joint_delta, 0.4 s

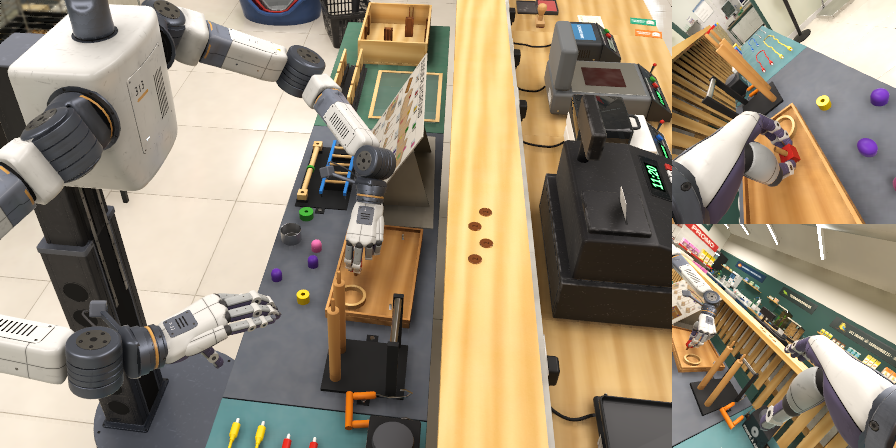R joints 114 120 -120 113 151 -43 -82, 399 -421 1112, 49 42 -77, 59 49 64, 96, tips 15 -12 123, 21 106 124, 4 106 125, -13 107 122, -28 104 102. L joints 60 28 -84 79 97 -51 -55, 515 28 861, -3 -1 -100, 5 100 -1, 19, tips 15 -31 124, 24 -65 125, 7 -65 125, -10 -42 56, -22 -42 51. Torso joints 793. Camera 659 -1074 1887, -13 76 -64, 99 15 -2

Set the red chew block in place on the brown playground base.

L483490502477498508479502t500502500i500498500m500498500r500501500l500500500
